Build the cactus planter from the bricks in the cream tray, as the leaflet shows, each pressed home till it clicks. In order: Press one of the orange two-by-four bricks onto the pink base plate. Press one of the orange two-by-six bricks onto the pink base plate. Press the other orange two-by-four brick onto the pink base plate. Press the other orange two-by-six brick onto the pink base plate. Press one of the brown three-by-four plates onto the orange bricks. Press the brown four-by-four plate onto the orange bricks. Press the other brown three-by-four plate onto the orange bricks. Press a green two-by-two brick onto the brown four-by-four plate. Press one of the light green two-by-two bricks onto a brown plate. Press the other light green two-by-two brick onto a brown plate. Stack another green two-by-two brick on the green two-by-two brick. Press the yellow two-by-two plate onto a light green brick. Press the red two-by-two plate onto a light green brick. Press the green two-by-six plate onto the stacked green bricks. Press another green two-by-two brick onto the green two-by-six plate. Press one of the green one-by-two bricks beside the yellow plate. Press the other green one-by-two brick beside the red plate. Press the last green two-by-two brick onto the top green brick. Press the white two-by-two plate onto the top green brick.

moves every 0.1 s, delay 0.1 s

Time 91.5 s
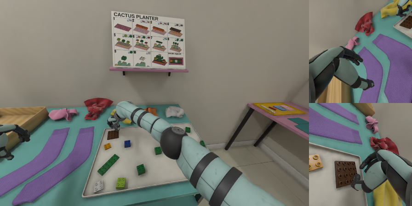C530 R448614361500600500412500548009t514524591i515554592m505537562e521563300 L394578303500600500532500405053t513494604i518428606m503428605e376522211 E485518

hold
hold
R503498497
R504502494
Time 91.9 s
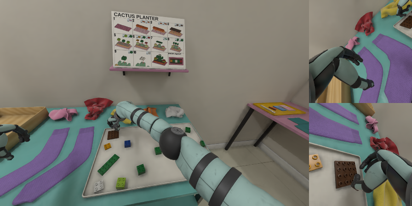C530 R448614362500600500413500548009t514524591i515554592m505537562e520563300 L394579303500600500532500405053t513494604i518428606m503428605e376522211 E485518

R505509488501500500500
R504513487
R503511492
R502509496
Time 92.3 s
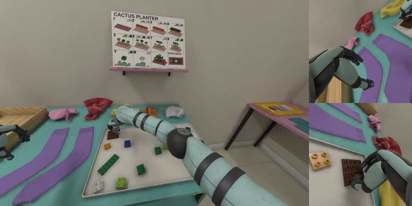C530 R448619358500600501413500549009t514524591i515554592m505537562e527567302 L394578303500600500532500405053t513494604i518428606m503428605e376522211 E485518

R502507498
R502505498
R502504498
R503503498
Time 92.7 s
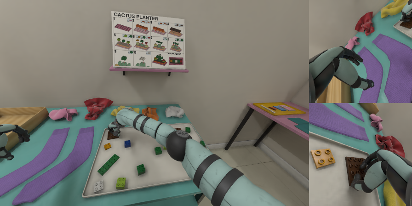C530 R449622358500600501412500548008t514524591i515554592m505537562e526569302 L394579303500600500532500405053t513494604i518428606m503428605e376522211 E485518

hold
R502502499
Ri500501500
hold
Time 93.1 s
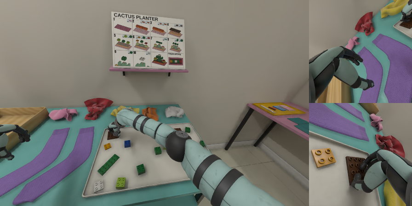C530 R448622358500600501413500548007t515525590i515554591m505537562e526569302 L394579303500600500532500405053t513494604i518428606m503428605e376522212 E485518

Rt500503501i500496501
Rt500504501i500496501
Ri500496501
Ri501495500
Rt500502500i501495500
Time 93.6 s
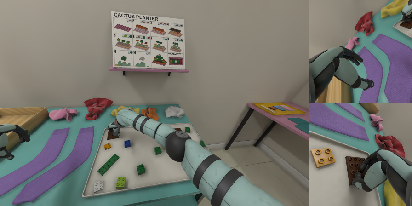C530 R448622358500600501413500548001t515529590i515549592m505537562e526569302 L394579303500600500532500405053t513494604i518428606m503428605e376522212 E485518

Ri501495500
Rt500503500i500501500
Rt500499500i500499500
Rt500502498i500497498m500500499
Rt500502498i500495498m500500497
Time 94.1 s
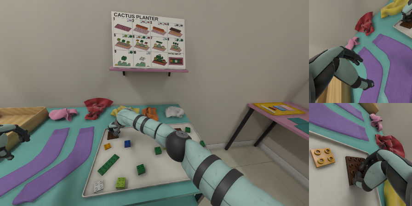C530 R448623358500600501413499548000t515530590i515548591m505537562e526569302 L394579303500600500532500405053t513494604i518428606m503428605e376522211 E485518

hold
Rt501503499m500500497
Rt501504498i501495498m500500497
R503499497
R503497498t501505498i501494498m500500497
R502495498t501506497i501493497
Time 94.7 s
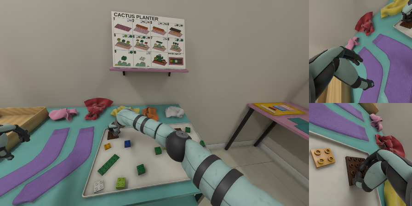C530 R449622358500600501413500548000t515530590i515548591m506537558e526569302 L394579303500600500532500405053t513494604i518428606m503428605e376522211 E485518

R502492498m500500497
R502489497t501508496
R503489498t500506497m500500498
R504491498t500504498i501496498m500501498
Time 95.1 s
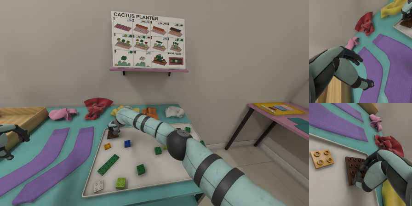C530 R449620358500600501413500548000t515530590i515547592m506537555e527568302 L394578303500600500532500405053t513494604i518428606m503428605e376522211 E485518

R509490498500504501500m500501500
R520487497500510501500m500500501
R535484495500516500500
R549483493499523500500
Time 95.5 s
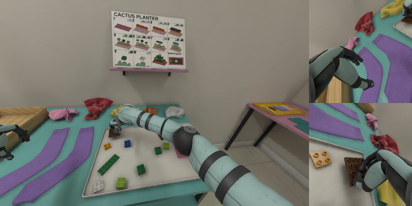C530 R453616358500600501416499555000t514530590i516547592m506538554e535566306 L395579303500600500532500405053t513494604i518428606m503428605e376522211 E485518

R558484492499528500500t501505498i501495497m500500499e556481511
R561485493499529500500t501506498i501494497
R562488493499530500500t501507497i501493496
R562492493499531499500
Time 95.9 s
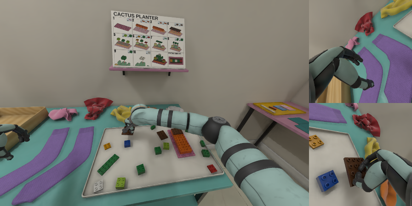C530 R476609355499600501443498582000t514530590i516547592m506537554e560558311 L394578302500600500532500405053t513494604i518428606m503428605e376522211 E485518

R562496493499531499500
R562498493499531499500m500501499
R562499494499530499500
R562499494499531499500e529486490
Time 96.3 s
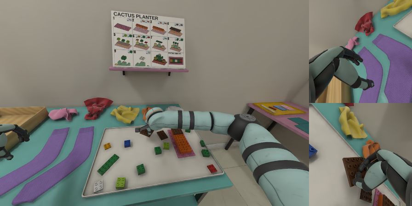C530 R502608352499600501486499599000t514530591i515546592m506537553e578553308 L394578303500600500532500405053t513494604i518428606m503428605e376522211 E485518

R562499493499531499500
R562498493499531499500
R558501494499529499500
R549503495499524499500
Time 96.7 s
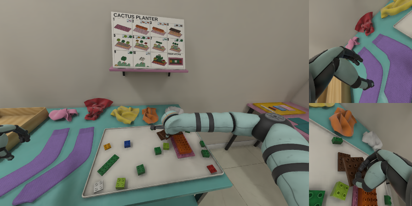C530 R529608349499600501531499595000t514530591i516546592m506538553e592548303 L394579303500600500532500405053t513494604i518428606m503428605e375522211 E485518

R536504496499518499500
R521504498499511499500
R509502499
R503500499500501499500
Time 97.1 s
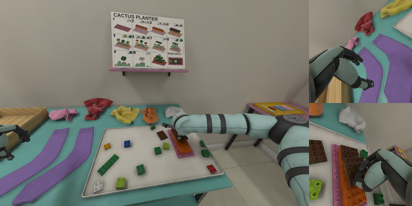C530 R544610348500600500556500583000t514530591i516546592m506538553e598546299 L394579303500600500532500405053t513494604i518428606m503428605e375522211 E485518

hold
hold
R500500497503506503500
R500502495505511507500
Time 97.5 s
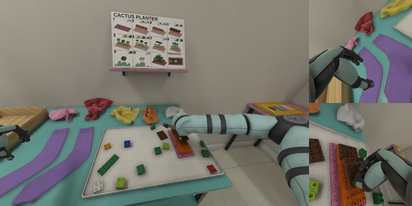C530 R545611348501600500557500582000t514530591i516546592m506538553e598546299 L394579303500600500532500405053t513494604i518428606m503428605e375522211 E485518

R501503496503508505500
R501504498
R500505499
R500505499
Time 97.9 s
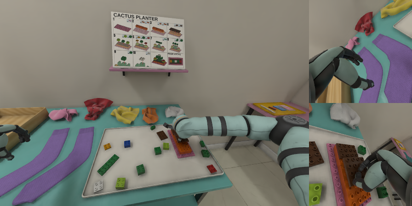C530 R545612347495600505565500576000t514530591i516546592m506538553e598547299 L394579303500600500532500405053t513494604i518428606m503428605e375522211 E485518

R501503499
R501501499
R500500499t501508496
hold
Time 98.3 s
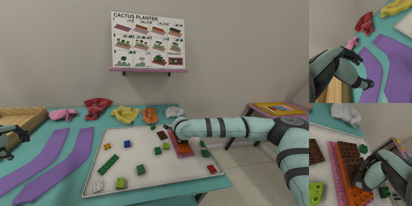C530 R545614347495600505565500576000t514530591i516546592m506538553e598548299 L394579303500600500532500405053t513494604i518428606m503428605e375522211 E485518

hold
hold
R501498501
R501498502
R500499502501499500500
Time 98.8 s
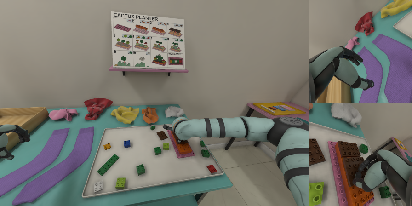C530 R545615347495600505565500576000t514530591i516546592m506538553e598548299 L394579303500600500532500405053t513494604i518428606m503428605e375522211 E485518

R500499502
hold
R501500500
R501500499
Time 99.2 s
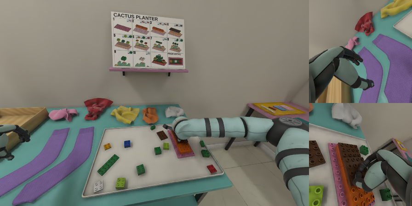C530 R545615348495600505564499576000t514530591i516546592m506538553e598549299 L394579303500600500532500405053t513494604i518428606m503428605e375522211 E485518

hold
R501500499
hold
hold
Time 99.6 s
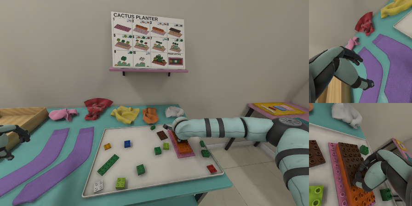C530 R545615348495600505564499576000t514530591i516546592m506538553e598549300 L394579303500600500532500405053t513494604i518428606m503428605e376522211 E485518

R500500500
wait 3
R499500499
R500501499
hold
R500502499
R500504499
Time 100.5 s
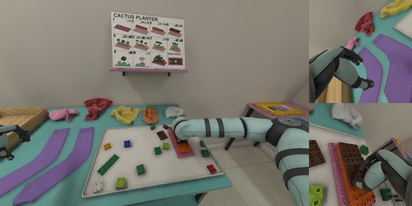C530 R545615349495600505564499576000t514530591i515547592m506538553e598549300 L394579303500600500532500405053t513494604i518428606m503428605e375522212 E485518

R501507499
R501510499
R500510499
hold
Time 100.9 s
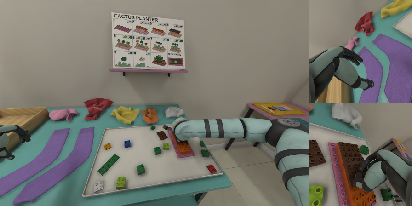C530 R545616349495600506564498576000t514530590i516547591m506538553e598550301 L394579303500600500532500405053t513494604i518428606m503428605e376522213 E485518

hold
R502503498t501503499i501496499
R503497497t500501500i500500501
R503495497t500499500i500501500
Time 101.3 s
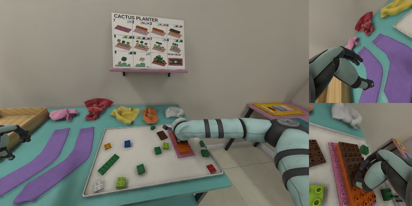C530 R545616349495600506564499576000t515530590i516547591m506538553e598550300 L394579303500600500532500405053t513494604i518428606m503428605e376522213 E485518

R502493498499500500500t500498500i500502500
R501492499497500497500i500503499
R501494501495500494500t500498500i499503500m500499504
R502498505i499503500m500498506
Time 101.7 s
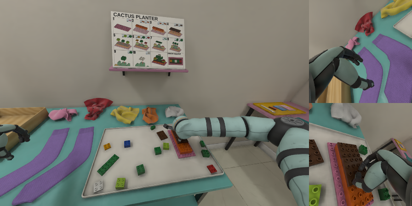C530 R546614348497600503564500576002t515529590i516549591m506538553e598548300 L394578303500600500532500405053t513494604i518428606m503428605e375522211 E485518

R503501506t500499500i499502501m500498506
R503503503m500500506
R502505500500500500500
R501507499
